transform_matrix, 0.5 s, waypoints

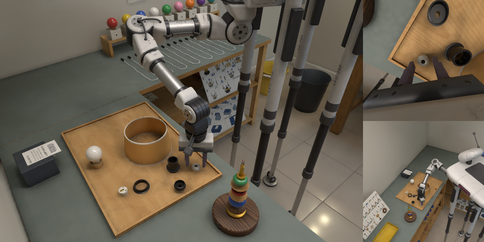R 452 337 40, 0 1 -100, 97 -23 0, 46. Base. Camera 580 1016 762, -10 -78 -61, -99 14 -3
matrix: 0.226 0.974 0.002 0.452 0.974 -0.226 0.008 0.337 0.008 0.001 -1.000 0.040; gripper: 0.046
base: 0.000 0.000 0.000

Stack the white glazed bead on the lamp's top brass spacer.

matrix: 0.227 0.974 0.005 0.452 0.974 -0.227 0.005 0.337 0.006 0.004 -1.000 0.024
